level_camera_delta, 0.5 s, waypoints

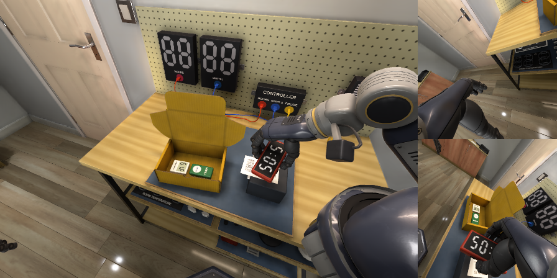R 149 342 265, 0 100 0, -82 0 57, 49, tips 14 10 125, 21 74 125, 4 74 125, -13 75 121, -28 88 110. L -450 464 45, 0 100 0, 34 0 -94, 96, tips 15 12 123, 21 -106 124, 4 -106 125, -13 -107 122, -28 -104 102. Base. Head -20 46. Camera 553, 0 72 70, 100 0 0

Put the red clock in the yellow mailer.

R498499499500500500485t500520498i500489498m500493498r500499500l500501500 L498500499500500500500 B494629349
